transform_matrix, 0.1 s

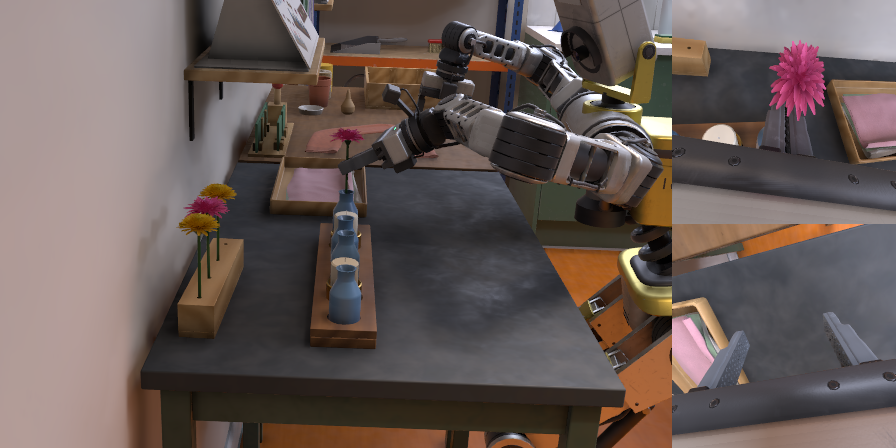R 352 -325 912, 17 2 -99, -98 -11 -17, 80. L 498 150 948, 86 -11 -50, -13 -99 0, 2. Base. Camera 346 1585 1352, 11 -94 -33, -99 -13 3
right matrix: 0.112 -0.979 0.172 0.352 -0.994 -0.111 0.016 -0.325 0.003 -0.172 -0.985 0.912; gripper: 0.080
left matrix: 0.493 -0.129 0.860 0.498 -0.061 -0.992 -0.114 0.150 0.868 0.003 -0.497 0.948; gripper: 0.002
base: 0.000 0.000 0.000

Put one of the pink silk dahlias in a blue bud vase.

right matrix: 0.112 -0.979 0.172 0.352 -0.994 -0.111 0.017 -0.325 0.003 -0.172 -0.985 0.912
left matrix: 0.493 -0.129 0.860 0.498 -0.061 -0.992 -0.114 0.150 0.868 0.003 -0.497 0.935; gripper: 0.004
